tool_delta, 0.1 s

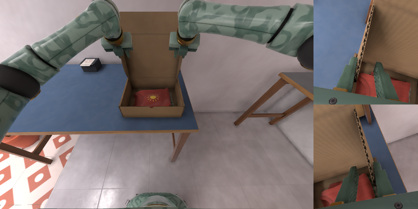R 111 223 514, 5 78 62, 99 2 -11, 27. L -158 223 514, -5 78 62, 99 -2 11, 30. Base. Head 0 49. Camera 1291, 0 75 66, 100 0 0

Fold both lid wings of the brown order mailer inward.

R500501500500499500499 L501500500500499500499 B500500500
